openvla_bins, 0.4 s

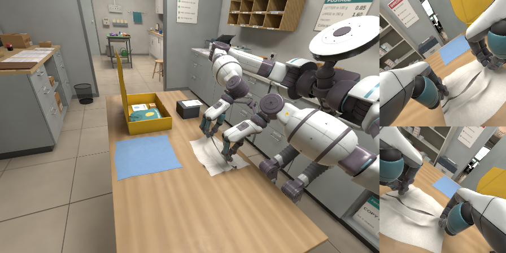R 103 34 866, -11 86 50, -89 14 -43, 0, tips 23 55 150, 24 73 154, 6 65 151. L 164 118 735, -11 86 50, 93 -9 36, 0, tips 19 -65 144, 33 -60 154, 4 -61 153. Base. Camera 525, 7 -85 -52

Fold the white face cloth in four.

128 128 128 128 128 128 0 128 128 128 128 128 128 128 128 128 128 128 128 128 128 128 78 123 156 131 126 90 129 130 140 103 128 128 128
